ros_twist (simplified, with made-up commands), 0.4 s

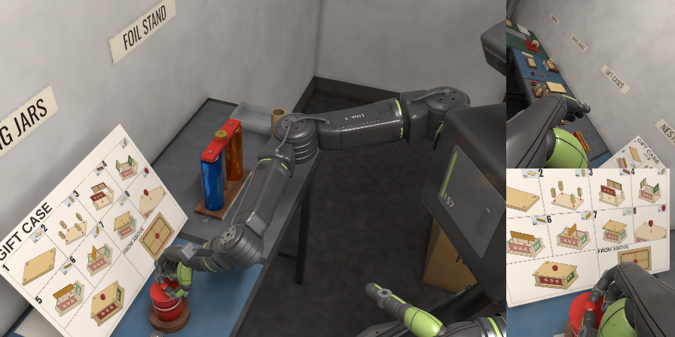R 676 -74 90, 52 22 -82, 39 -92 0, 3, tips 18 33 106, 19 59 108, 7 44 67, -10 41 60, -21 41 54. L 452 271 435, 60 -75 -26, -79 -61 -4, 96, tips 15 12 123, 21 -106 124, 4 -106 125, -13 -107 122, -28 -104 102. Base. Camera 625 552 942, -16 -74 -66, -98 22 0

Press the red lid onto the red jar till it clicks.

right_twist: {linear: {x: -0.006, y: -0.001, z: -0.047}, angular: {x: 0.00, y: 0.00, z: 0.00}}
right_gripper: {position: 0.000}
right_thumb: {thumb_x: 0.000, thumb_y: 0.000, thumb_z: 0.000}
right_index: {index_x: 0.000, index_y: -0.001, index_z: 0.001}
right_middle: {middle_x: 0.000, middle_y: 0.000, middle_z: 0.000}
right_ring: {ring_x: 0.000, ring_y: 0.000, ring_z: 0.000}
right_little: {little_x: 0.000, little_y: 0.000, little_z: 0.000}
left_twist: {linear: {x: -0.003, y: 0.001, z: 0.001}, angular: {x: 0.00, y: 0.00, z: 0.00}}
left_gripper: {position: 0.096}
left_thumb: {thumb_x: 0.000, thumb_y: 0.000, thumb_z: 0.000}
left_index: {index_x: 0.000, index_y: 0.000, index_z: 0.000}
left_middle: {middle_x: 0.000, middle_y: 0.000, middle_z: 0.000}
left_ring: {ring_x: 0.000, ring_y: 0.000, ring_z: 0.000}
left_little: {little_x: 0.000, little_y: 0.000, little_z: 0.000}
cmd_vel: {linear: {x: 0.000, y: 0.000}, angular: {z: 0.000}}
